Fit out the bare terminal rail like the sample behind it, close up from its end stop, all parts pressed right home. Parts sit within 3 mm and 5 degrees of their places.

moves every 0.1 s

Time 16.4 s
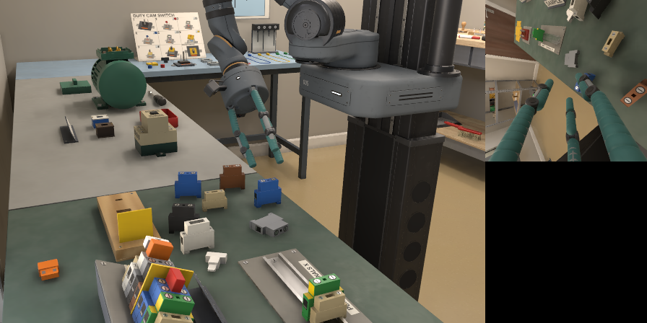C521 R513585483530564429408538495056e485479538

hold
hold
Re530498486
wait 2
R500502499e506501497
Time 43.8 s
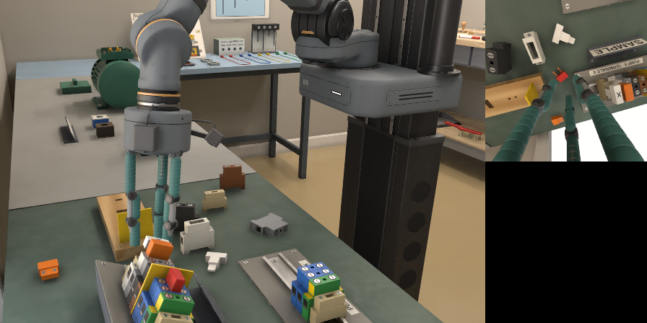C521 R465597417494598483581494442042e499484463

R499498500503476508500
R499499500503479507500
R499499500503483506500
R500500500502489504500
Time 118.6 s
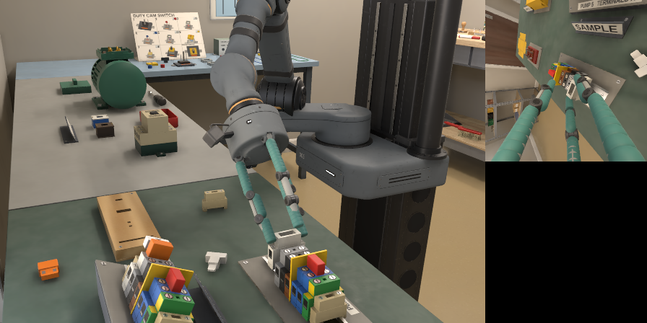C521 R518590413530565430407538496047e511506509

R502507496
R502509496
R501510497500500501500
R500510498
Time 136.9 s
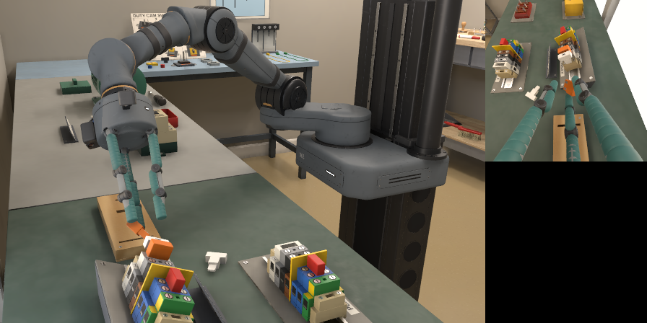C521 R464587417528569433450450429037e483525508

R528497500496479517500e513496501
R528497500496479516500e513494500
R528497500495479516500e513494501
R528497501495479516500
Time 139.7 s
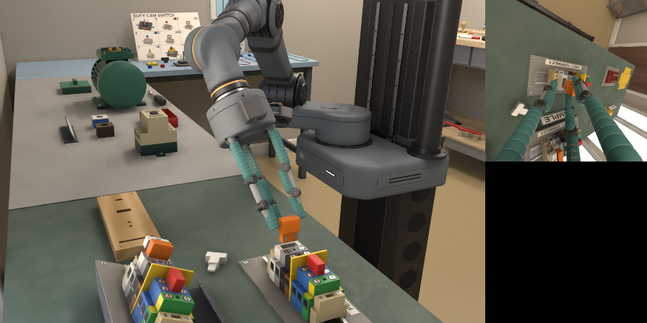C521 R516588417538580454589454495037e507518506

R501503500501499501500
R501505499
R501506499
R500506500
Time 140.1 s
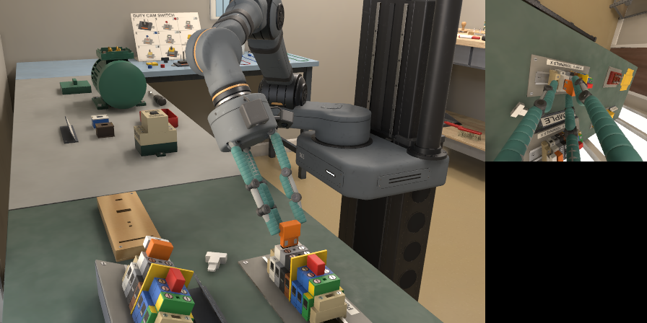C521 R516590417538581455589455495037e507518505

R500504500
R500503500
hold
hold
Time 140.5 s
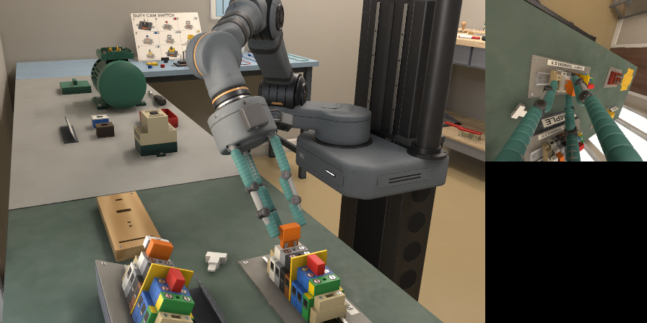C521 R516591417538580455589455495037e507519505

R500504500
R500506500
R500510500
R500514500502500501500
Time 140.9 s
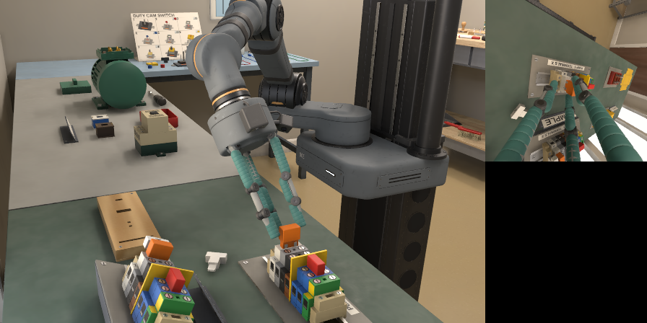C521 R516591417538580454589455496037e507519505

R500517499
R501517500503500501500
R501519500
R501520500
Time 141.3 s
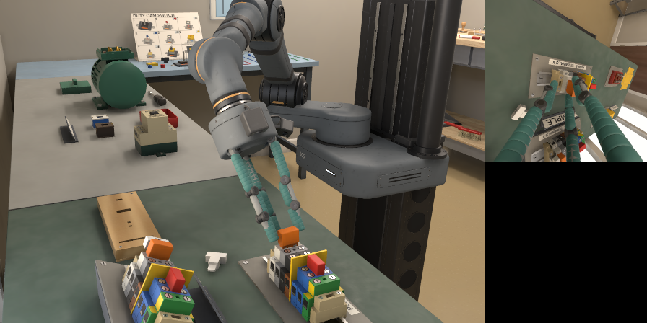C521 R516593417537580452590456495036e507519506

R501521500505499501500
hold
hold
R501521500
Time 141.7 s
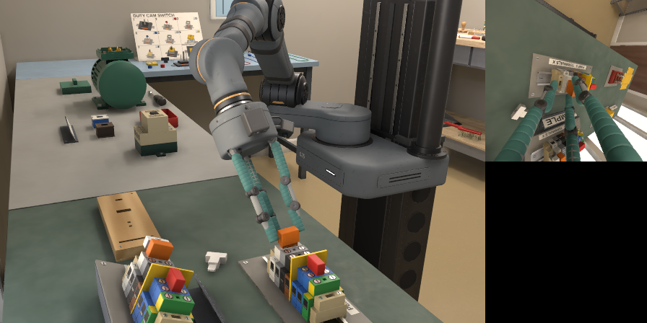C521 R516593417536580452590457496036e508519506

R501522500
R501523500
R501523500
hold
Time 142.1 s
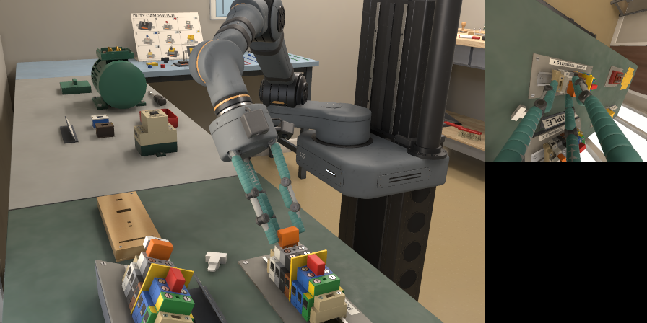C521 R516594417536580452590456496036e508520506

R501521500
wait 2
R501521500
R501522500
R501523500
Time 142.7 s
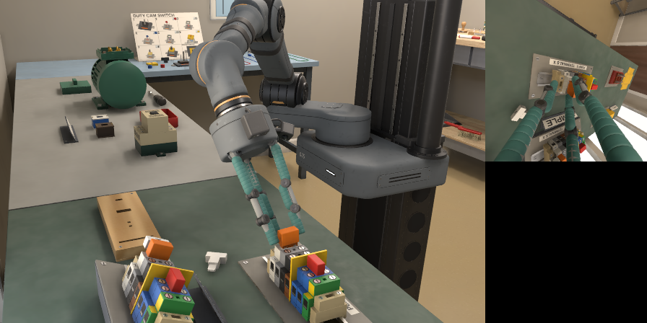C521 R516594417536580452590456496036e508520505

R501523500507499501500
Re499510491
R501521500506500500500
hold
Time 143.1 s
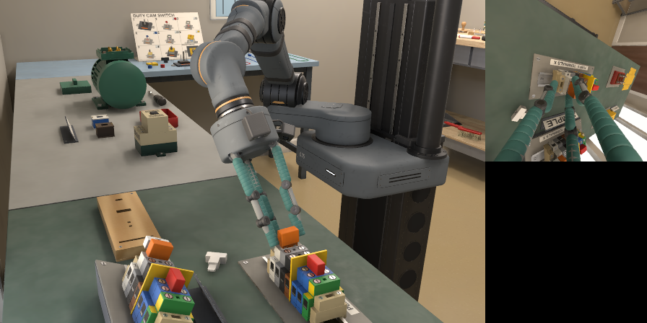C521 R516595417536580453590457495036e508520505

hold
R501522501
hold
R501524501
hold
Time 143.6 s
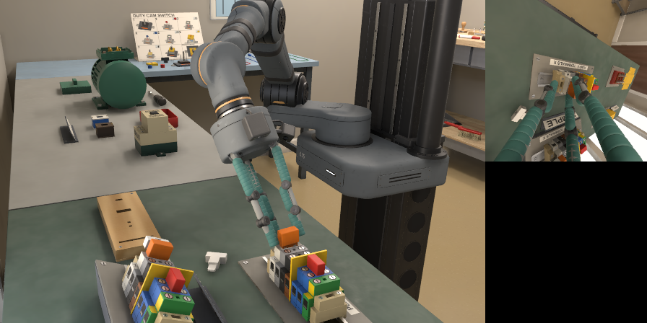C521 R516595417536580452590457495036e508520505

hold
R501523501
R501521501
R501516501506499499500
R501512501505499499500
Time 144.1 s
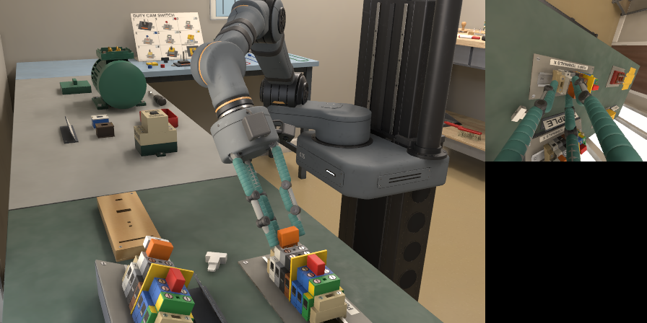C521 R516595417536580452590457495036e508520506

R501507501504499498500
R501503501
R501501501503499497500
R501499501
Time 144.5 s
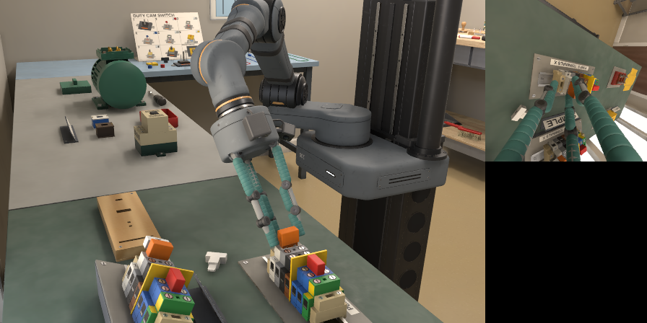C521 R516595417535581454591458495035e508520505

hold
hold
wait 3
R500500500500500500500
hold
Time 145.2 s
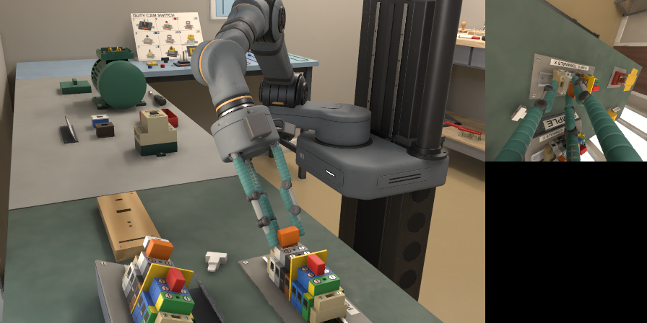C521 R516595417535582454591458495035e508519505

hold
hold
R500500500500500500500
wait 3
R500500500500500500513
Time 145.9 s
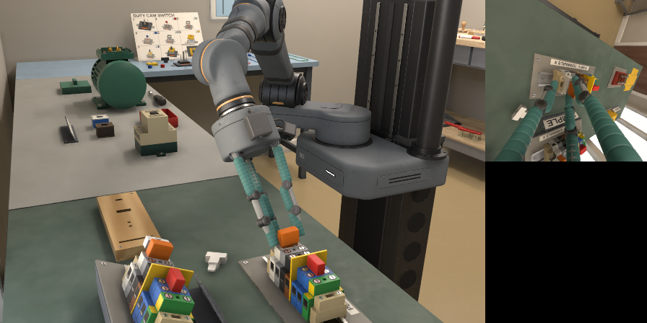C521 R516595417535582454591459495036e508519505

hold
hold
hold
R500500500500500499500
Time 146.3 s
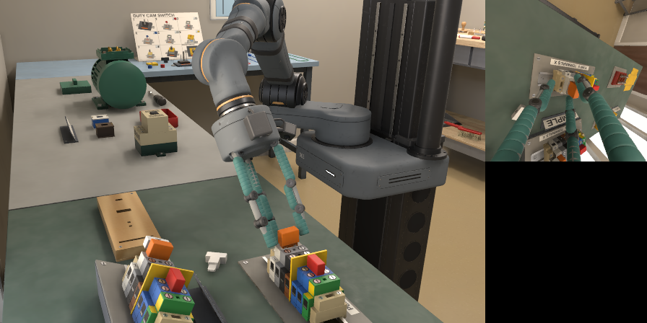C521 R516595417535582454591458495049e508519505

R500496501500500497500
R500490501501500496500
R499483501
R499479500500499500460
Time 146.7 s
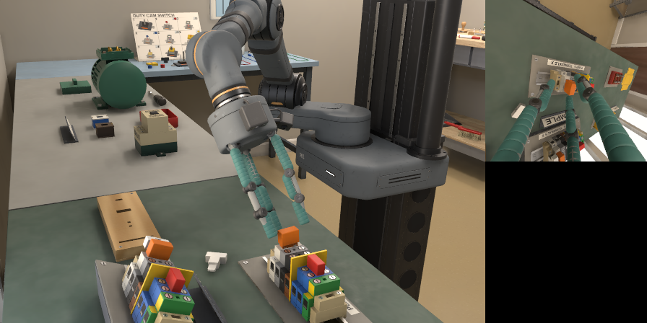C521 R516591417538581455589455495049e507518505

R499478500500500500460
R501482498500500500460
R502489493500500500460
R505495490500500500466
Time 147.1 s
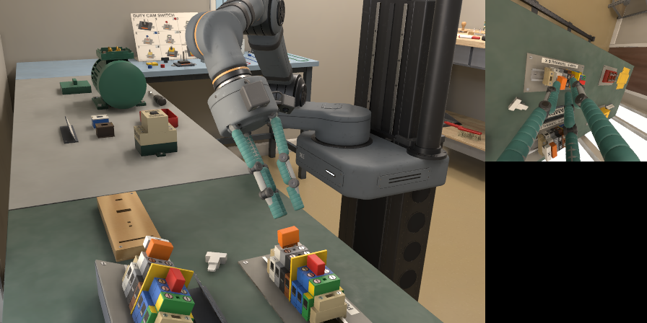C521 R516583416538581455589455495021e508516505

R506499489
R506500489
R504501491
R502501494
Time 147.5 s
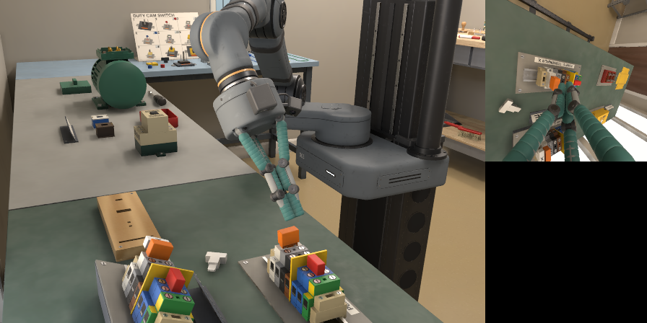C521 R518583411538581455589455495002e508517501

hold
hold
R501500500
hold
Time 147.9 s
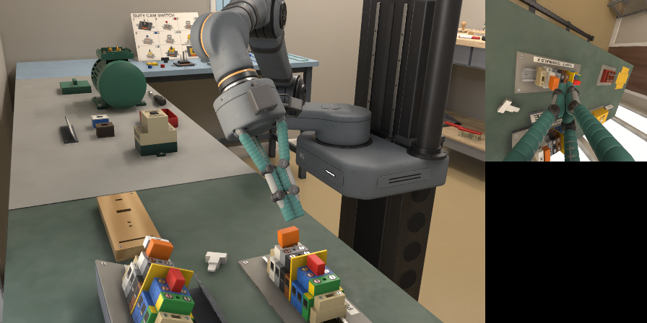C521 R518583411538581455589455495002e508517501

hold
hold
R500502500
R500505500
R500509500
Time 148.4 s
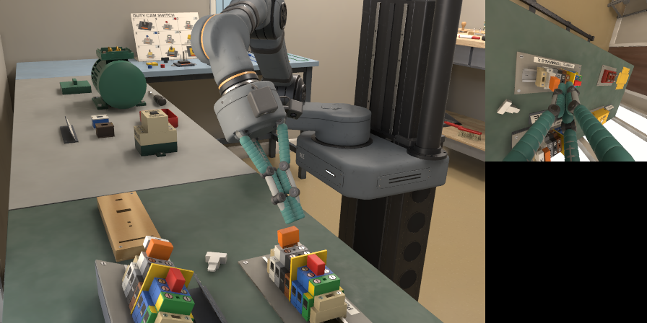C521 R519584411538581455589455495002e508518501

R500511500
R500512500501500501500
R501511501
R501515501
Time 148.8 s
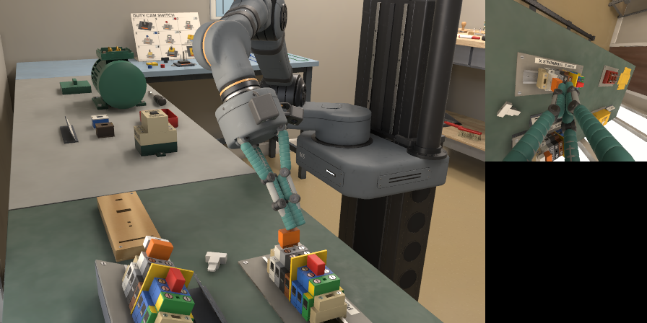C521 R519587411537581454589456495002e508518500

R500518500502500501500
R499519499
R499520499503499501500
hold
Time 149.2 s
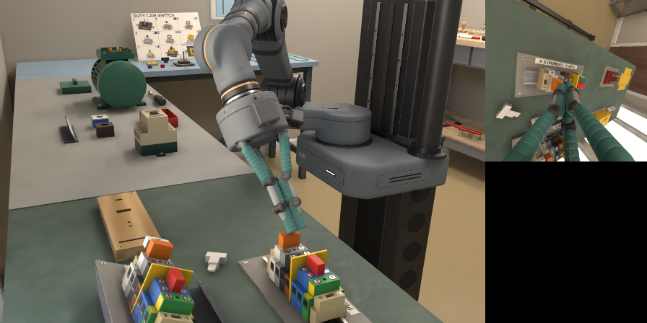C521 R519588411537581455590456495002e508519500

hold
R499513500
R498509501
R497502501
R496494503500500501540
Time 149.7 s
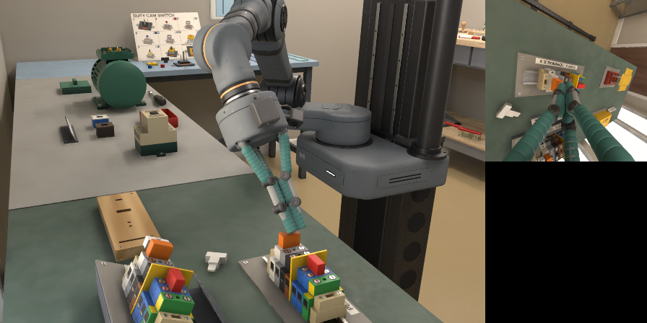C521 R519588411538581456590456495002e508519500

R492487505498499503540
R490484506496498505540
R487491507496496508539
R484499509495495511500
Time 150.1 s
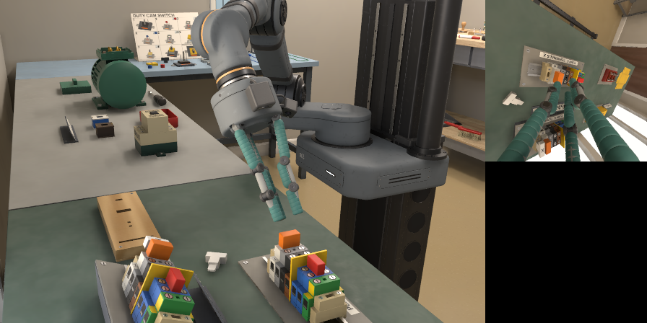C521 R515583414533582453593463500027e509516504

R480506510495494513500
R479509512494494515500
R478512512495493516500
R479512512495493516500
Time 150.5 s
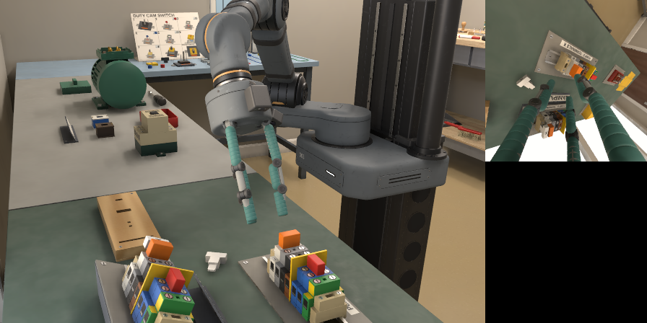C521 R506586418520584449598484511049e510514511

R478512511496493516500
R478512512497494516500
R479511512497494515500e505502514
R480511511497494515500
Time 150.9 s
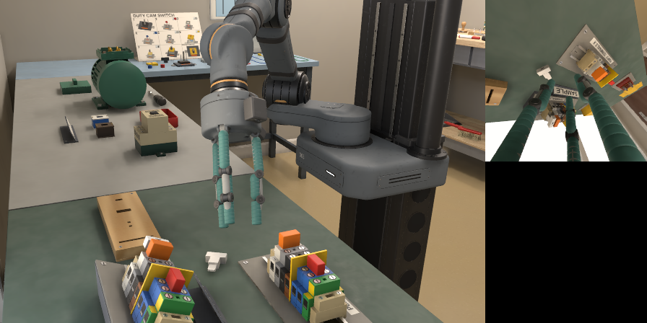C521 R498591423507584446598505520049e512514518

R482509509498495513500
R486508507499496511500
R490506505500497508500
R494503504500498505500
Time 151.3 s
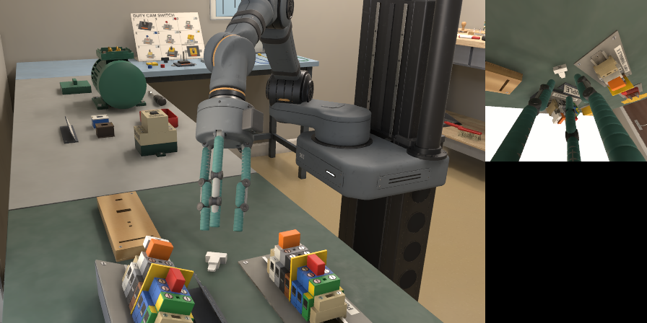C521 R490595427495582443593524527049e514514521

R497501502
hold
hold
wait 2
R499503499
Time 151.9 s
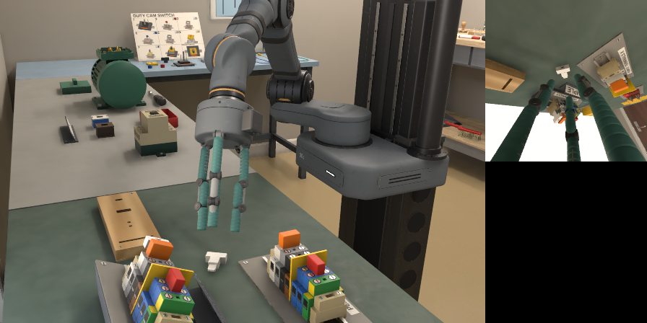C521 R490595427494582443593526528049e514514521

R499506498
R499510497499500501500
R500513496499501502500
R500516496
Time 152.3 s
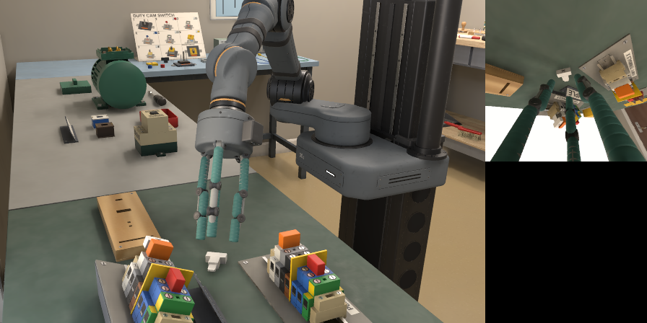C521 R489599426493582443592527527049e514516519

R499516495500500502500
R498514496
R500510497
R500506498
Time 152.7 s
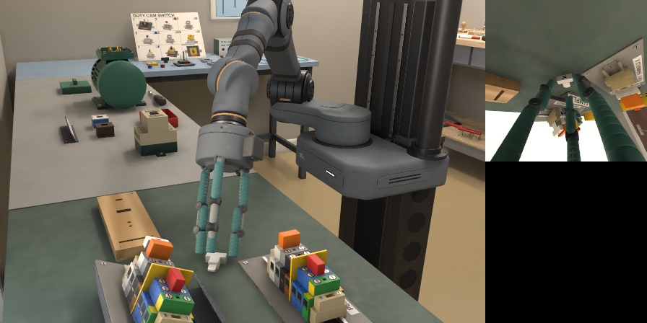C521 R489606424492582443592529527049e513518517

R500503499
hold
hold
R500500500500500500478
hold
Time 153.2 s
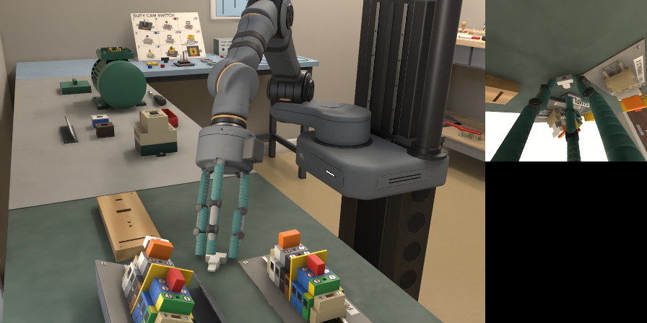C521 R489606424492581443592529527048e513519516

hold
hold
hold
hold
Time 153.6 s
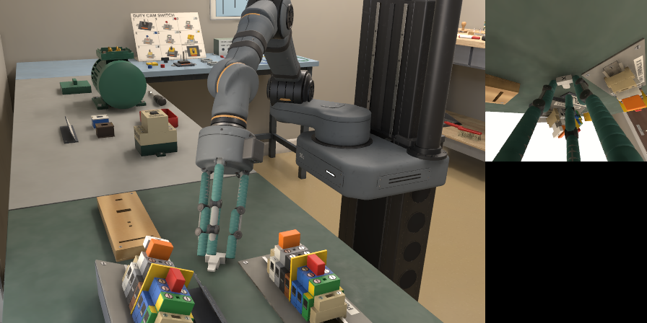C521 R489606424492581443592529527040e513519516

hold
hold
R499497500
R500494500
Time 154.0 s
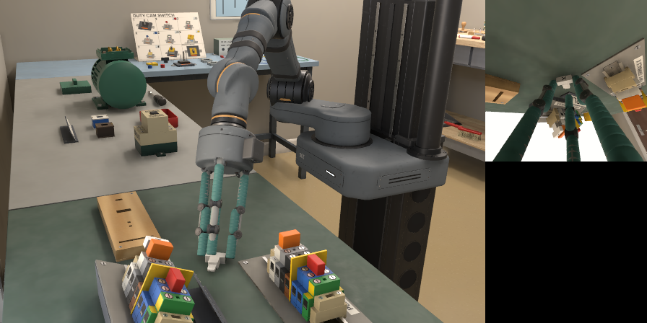C521 R489606424492581443592529527039e513519516

R501490500499502499500
R502487500499504497500
R503486500498507493500
R504486499498510489500
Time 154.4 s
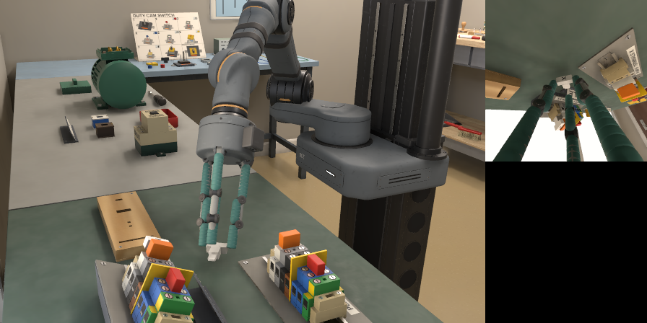C521 R490600424492581442595524521039e514516518

R506490500497514486500
R508493499496516483500
R509496499496517481500
R508496499497518480500
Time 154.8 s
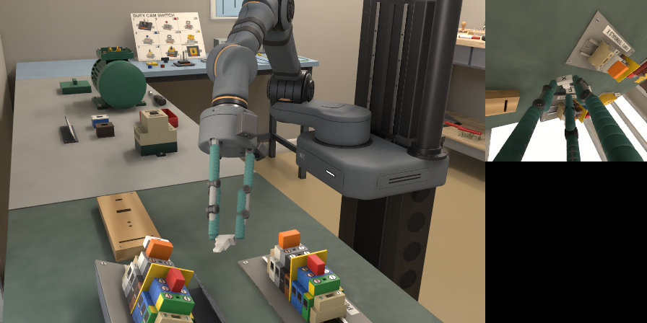C521 R492597424497579439600505501039e514515520

R508497499497519480500
R508497499497518480500
R509496499498518480500
R509497500498518479500
